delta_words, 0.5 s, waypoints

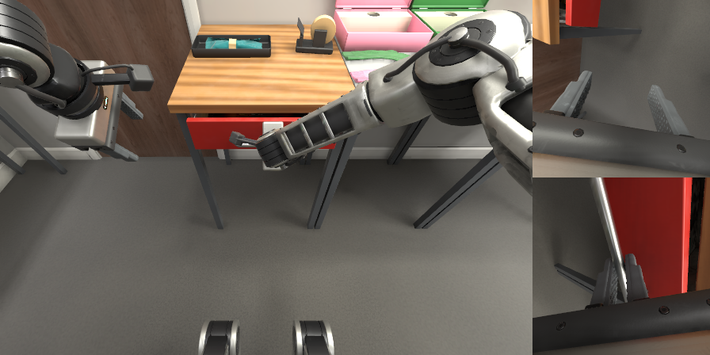R 14 461 475, -1 67 74, -1 -74 67, 12. L -238 282 315, 0 90 43, 1 43 -90, 70. Base. Head 0 52. Camera 1172, 0 79 62, 100 0 0

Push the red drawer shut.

R left 1 up 1 away 15 tipaway 0 close 5 L right 0 tipaway 0 B501500500
